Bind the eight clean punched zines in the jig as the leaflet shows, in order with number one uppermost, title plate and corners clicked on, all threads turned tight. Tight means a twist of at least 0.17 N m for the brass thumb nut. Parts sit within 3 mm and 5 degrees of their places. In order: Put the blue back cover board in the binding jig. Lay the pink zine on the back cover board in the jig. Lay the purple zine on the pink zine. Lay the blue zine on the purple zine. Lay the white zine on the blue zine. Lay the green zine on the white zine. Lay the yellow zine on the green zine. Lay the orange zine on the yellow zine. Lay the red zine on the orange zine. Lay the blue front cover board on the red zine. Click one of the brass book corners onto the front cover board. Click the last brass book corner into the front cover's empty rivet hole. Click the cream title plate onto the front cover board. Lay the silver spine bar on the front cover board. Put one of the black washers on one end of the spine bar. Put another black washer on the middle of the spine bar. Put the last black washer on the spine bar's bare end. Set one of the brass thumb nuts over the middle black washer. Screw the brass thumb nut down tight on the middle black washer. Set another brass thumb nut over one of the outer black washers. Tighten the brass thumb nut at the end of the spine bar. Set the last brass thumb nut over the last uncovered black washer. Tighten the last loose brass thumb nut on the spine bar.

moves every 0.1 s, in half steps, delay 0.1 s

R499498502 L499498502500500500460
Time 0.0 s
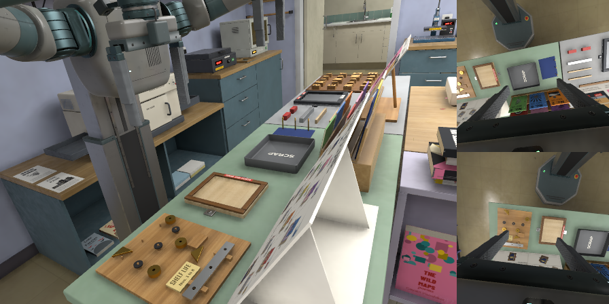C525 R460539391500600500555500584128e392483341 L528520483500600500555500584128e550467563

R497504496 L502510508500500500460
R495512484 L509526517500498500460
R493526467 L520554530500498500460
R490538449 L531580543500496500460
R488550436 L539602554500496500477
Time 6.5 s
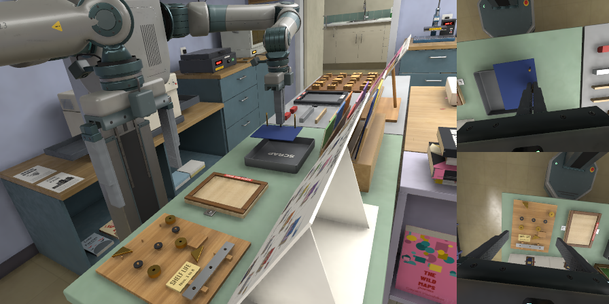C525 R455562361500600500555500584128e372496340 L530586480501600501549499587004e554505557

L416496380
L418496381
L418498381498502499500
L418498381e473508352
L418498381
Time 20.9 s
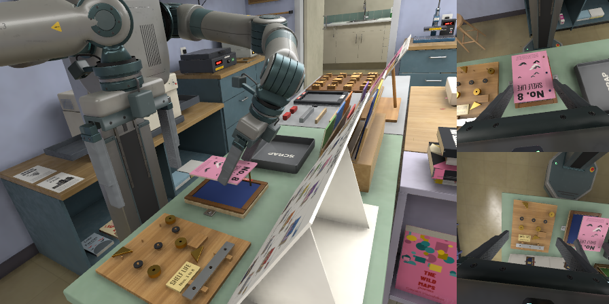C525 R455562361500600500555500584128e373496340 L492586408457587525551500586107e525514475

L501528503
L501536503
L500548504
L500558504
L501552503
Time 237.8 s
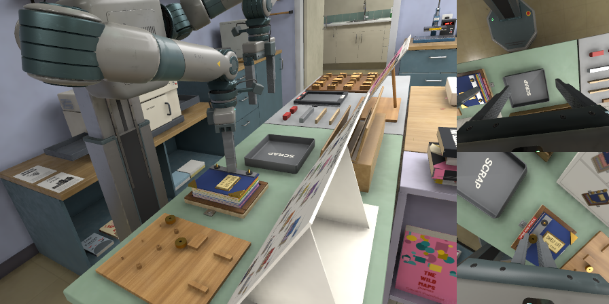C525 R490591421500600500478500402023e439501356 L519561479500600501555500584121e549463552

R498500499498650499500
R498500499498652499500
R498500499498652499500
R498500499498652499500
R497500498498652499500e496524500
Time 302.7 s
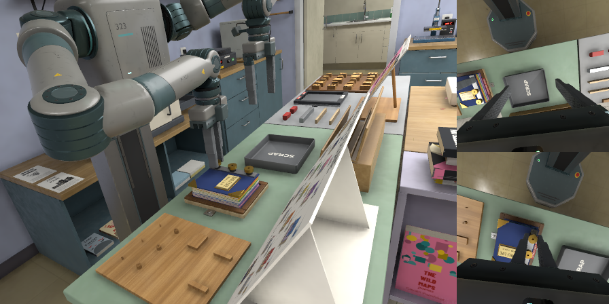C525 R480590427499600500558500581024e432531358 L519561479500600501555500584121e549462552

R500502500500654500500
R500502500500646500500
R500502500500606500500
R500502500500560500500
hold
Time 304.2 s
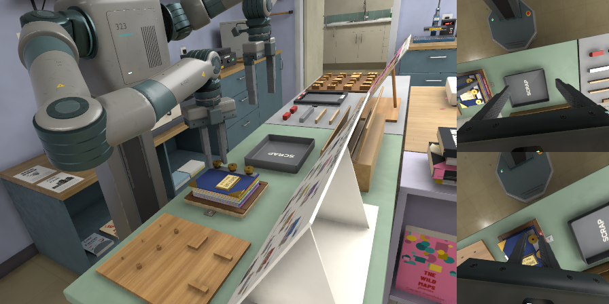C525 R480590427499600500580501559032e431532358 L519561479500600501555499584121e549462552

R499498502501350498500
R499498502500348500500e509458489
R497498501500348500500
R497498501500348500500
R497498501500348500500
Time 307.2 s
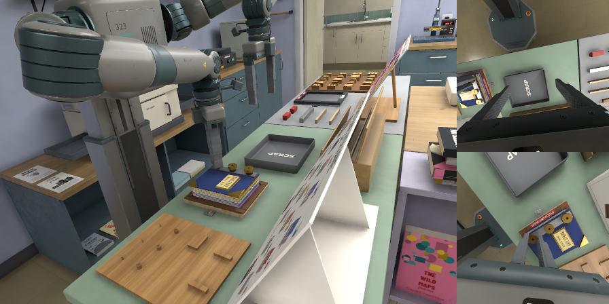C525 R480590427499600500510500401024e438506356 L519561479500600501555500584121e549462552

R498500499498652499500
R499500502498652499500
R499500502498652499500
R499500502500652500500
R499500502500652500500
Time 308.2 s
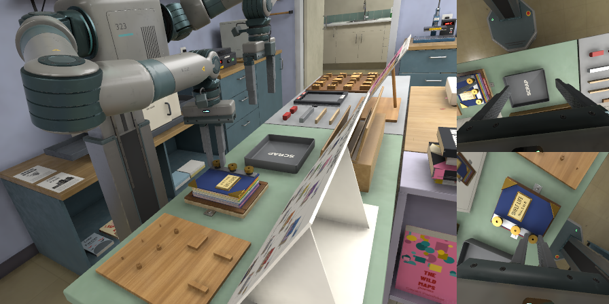C525 R480590427500600500409500541024e434518356 L519561479500600501555500584121e549462552

R497500501500652500500
R499500502500652500500
R499500502500652500500e494528503
R499500502500652500500
R499500502500652500500
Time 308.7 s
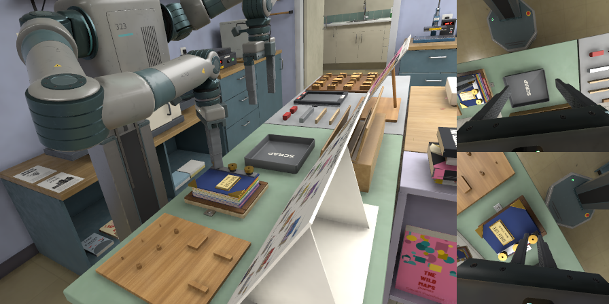C525 R480590427500600500489500599024e433525357 L519561479500600501555499584121e549462552

R497500501500652500500
R497498501500652500500
R497498501500652500500
R497498501500652500500
R499498502500652500500
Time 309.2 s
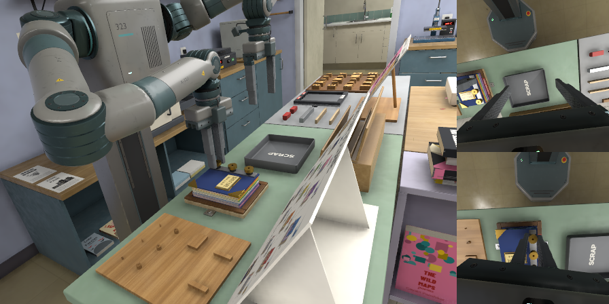C525 R480590427500600500581500559024e431532359 L519561479500600501555500584121e549462552

R499498502500646500500e492534510
R499498502500606500500
R497498501500560500500
hold
R497498501500508500500
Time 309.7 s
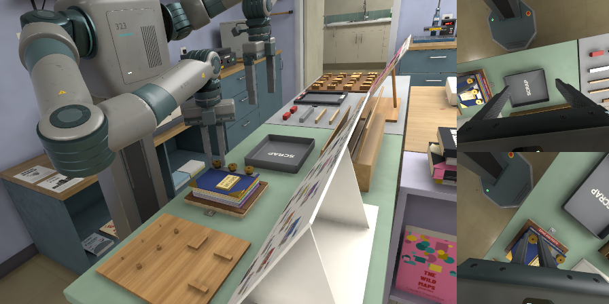C525 R480590427500600500600500496024e431537360 L519561479500600501555500584121e549462552

hold
hold
hold
R497498501500488500510
R497498501500472500508
R498498499500432500500
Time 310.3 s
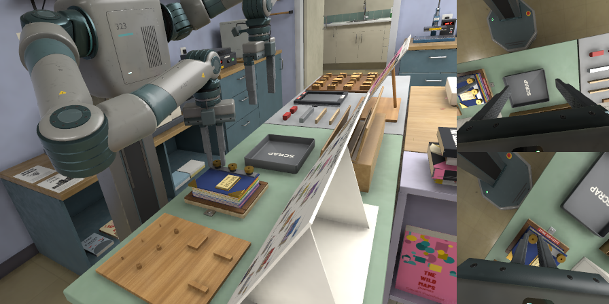C525 R480590427500600500600500498032e431536360 L519561479500600501555500584121e549462552

R500500500500396500500
R500498500500368500500
R499498502500356500500
R497498501502350501500e507460488
R497498501502348501500
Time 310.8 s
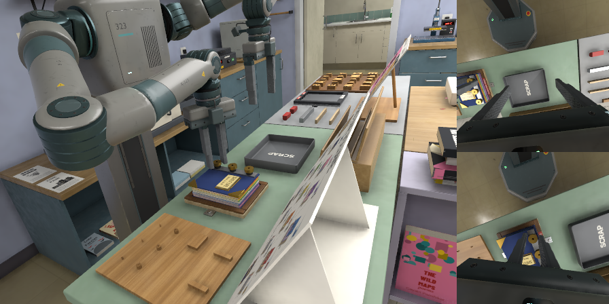C525 R480590427500600500574500567032e432531358 L519561479500600501555499584121e549462552

R497498501500348500500
R497498501500350500500
R497498501500350500500
R497498501500350500500e507464492
R499498502501348498500
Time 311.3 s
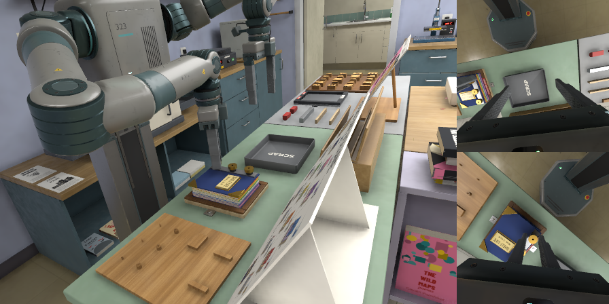C525 R480590427500600500480500598032e433524357 L519561479500600501555499584121e549462552

R497498501500348500500
R497498501500348500500
R499498502500348500500
R500498500500350500500
R500498500500350500500e508466498
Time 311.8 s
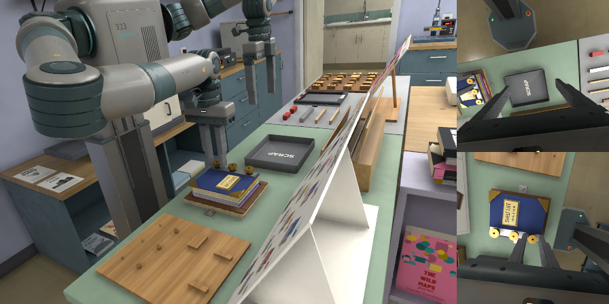C525 R480590427500600500405500531032e435517356 L519561479500600501555499584121e549462552

R497498501500350500500
R497498501500348500500
R497498501500348500500
R497498501500348500500
R499498502502348501500
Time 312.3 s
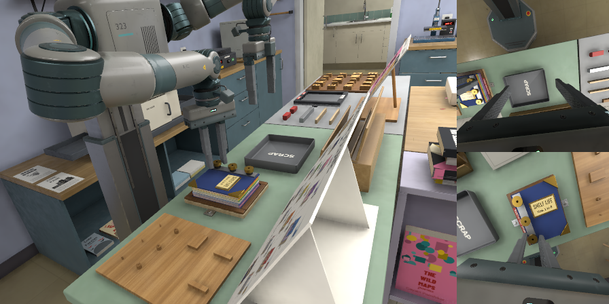C525 R480590427500600500425499434032e437511356 L519561479500600501555499584121e549462552

R497498501502348501500
R497498501503350499500e504470500
R498498499501350498500
R497498501501350498500
R497498501500356500500
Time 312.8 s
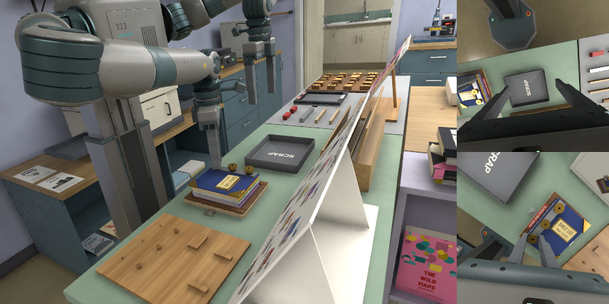C525 R480590427500600500519500402032e438505356 L519561479500600501555499584121e549462552

R499498502500392500500
R498500499500436500469
R500500500500482500500
R497500501500518500500
R497500501500564500500
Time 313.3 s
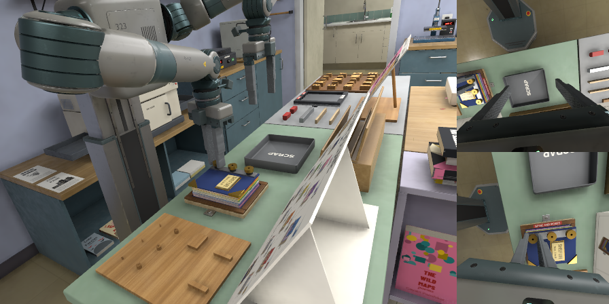C525 R480590427500600500568500427024e439503356 L519561479500600501555500584121e549462552

R497500501500604500500
R497500501500634500500
R497500501500646500500e494524499
R497500501500650500500
R497500501500652500500
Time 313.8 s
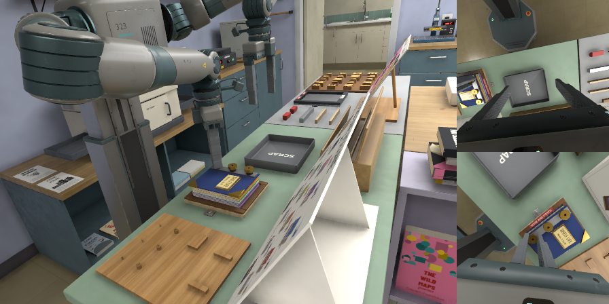C525 R480590427500600500500500400024e437507356 L519561479500600501555500584121e549463552

R497500501500652500500
R497500501500652500500
R498500499500652500500
R498500499500652500500
R498500499500652500500
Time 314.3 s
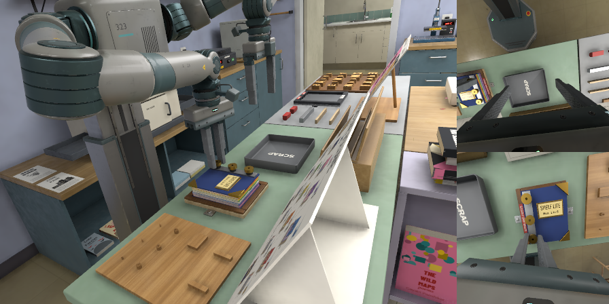C525 R480591427500600500413500450024e435514355 L519561479500600501555500584121e549463552

R497500501500652500500e493526501
R497500501500652500500
R497500501499652502500
R497500501499652502500
R497500501500652500500
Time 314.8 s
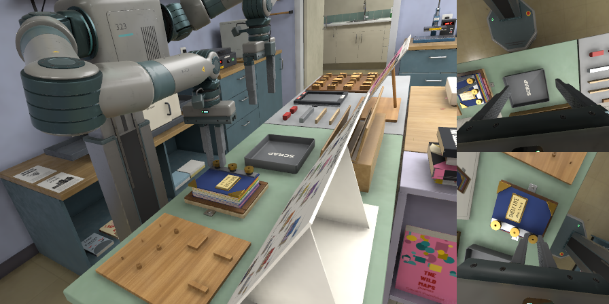C525 R480591427500600500413500550024e434520356 L519561479500600501555500584121e549463552

R497498501500652500500
R497498501500652500500
R497498501500652500500
R499498502500652500500e493530505
R499498502500652500500
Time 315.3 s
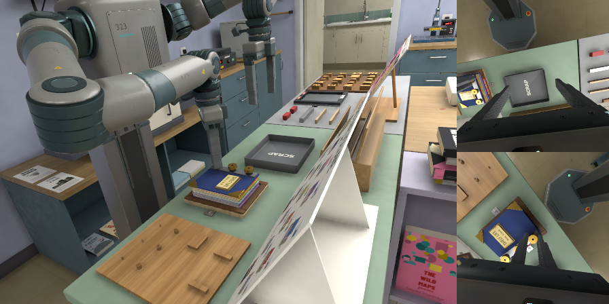C525 R480591427500600500500500600024e433527357 L519561479500600501555500584121e549462552

R499498502500652500500
R499498502500652500500
R497498501500652500500
R497498501500652500500
R497498501500644500500e492534510
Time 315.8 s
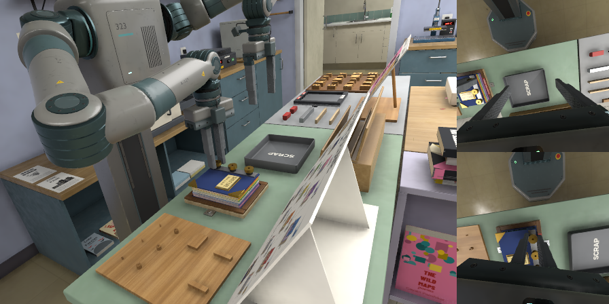C525 R480591427500600500587500550024e431534359 L519561479500600501555500584121e549462552

R497498501500606500500
hold
R497498501500526500500
hold
hold
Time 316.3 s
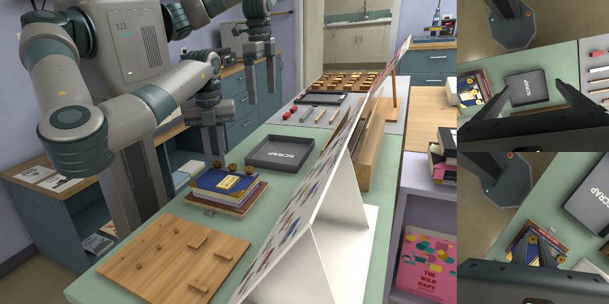C525 R480591427500600500600500495024e430537360 L519561479500600501555500584121e549462552

hold
hold
R497498501500488500510
R497498501500470500508
R497498501500432500500
R500498500500396500500
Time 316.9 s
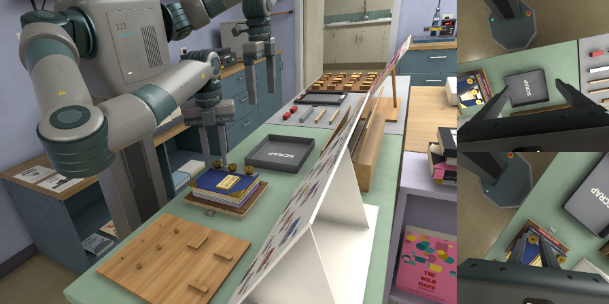C525 R480591427500600500600500504032e431536360 L519561479500600501555500584121e549462552

R500498500500368500500
R500498500500354500500e509460489
R497498501500350500500
R497498501500350500500
R497498501502350501500
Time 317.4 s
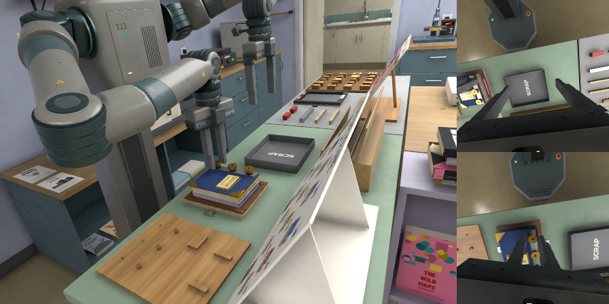C525 R480591427500600500559500581032e432529358 L519561479500600501555499584121e549462552

R497498501500348500500
R499498502500348500500
R497498501500348500500e508462493
R499498502500350500500
R497498501500350500500
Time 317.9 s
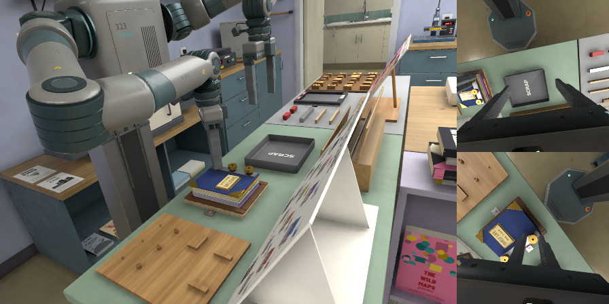C525 R480591427500600500459500591032e434522356 L519561479500600501555499584121e549462552

R497498501500350500500
R497498501500348500500
R497498501500348500500
R499498502500348500500
R499498502500348500500e508468498
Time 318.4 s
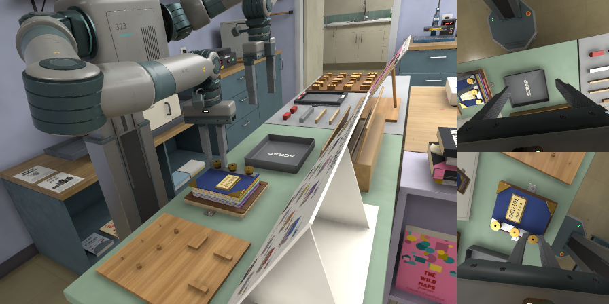C525 R480591427500600500401500511032e435516356 L519561479500600501555499584121e549462552

R500498500500348500500
R497500501500350500500
R498498499500350500500
R497498501502350501500
R498498499502348501500e505468498
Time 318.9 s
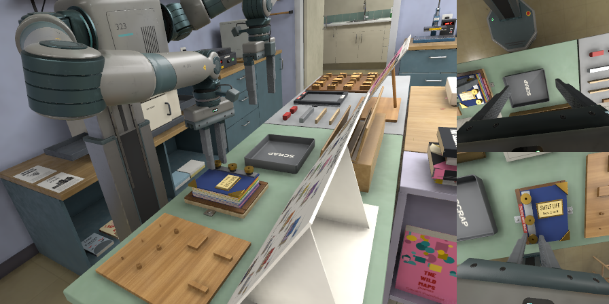C525 R480591427500600500440499420032e437510356 L519561479500600501555499584121e549462552

R497498501502348501500
R497498501501348498500
R499498502501350498500
R497498501501356498500
R497498501500392500500
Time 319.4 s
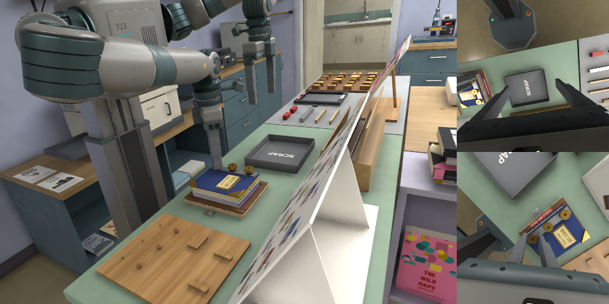C525 R480591427500600500539500408032e438505356 L519561479500600501555499584121e549462552

R497498501500436500469
R498500499500482500500
R500500500500518500500
R500500500500564500500e498508499
R500500500500604500500
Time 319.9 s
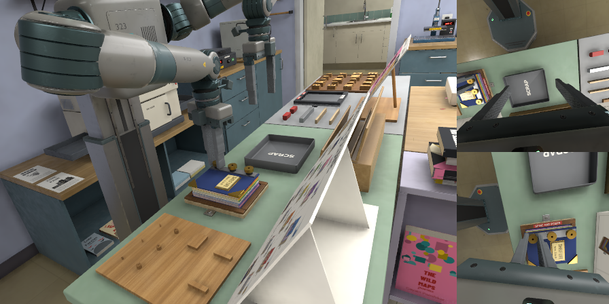C525 R480591427500600500565500424024e438504356 L519561479500600501555500584121e549462552

R500500500500634500500
R498500499500646500500
R497500501500650500500
R497500501500652500500
R497500501500652500500
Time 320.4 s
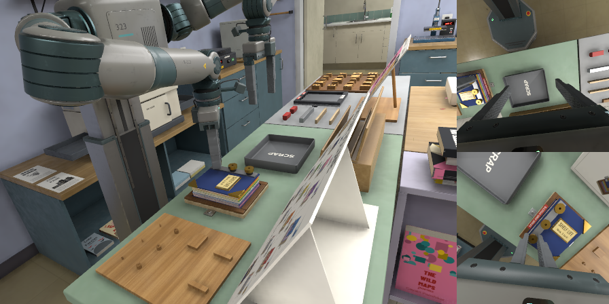C525 R480591427500600500479500402024e437509356 L519561479500600501555500584121e549463552

R497500501500652500500e493528501
R497500501500652500500
R498500499500652500500
R498500499500652500500
R498498499500652500500
